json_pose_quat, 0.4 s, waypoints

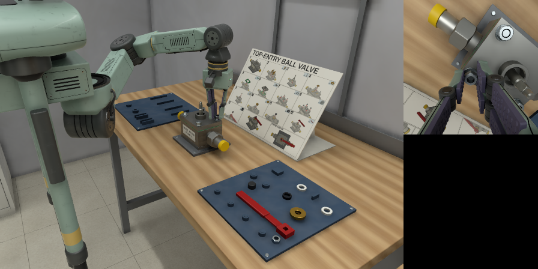R 621 -31 114, 0 0 -100, -58 81 0, 16. Base. Camera 73 -834 534, 46 76 -46, 85 -52 0
{"arm": {"position": [0.621, -0.031, 0.114], "rotation": [0.000, 0.305, -0.952, 0.002], "gripper": 0.016}, "base": [0.000, 0.000, 0.000]}

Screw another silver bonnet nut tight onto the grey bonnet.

{"arm": {"position": [0.621, -0.029, 0.114], "rotation": [-0.001, -0.159, -0.987, -0.002], "gripper": 0.015}}
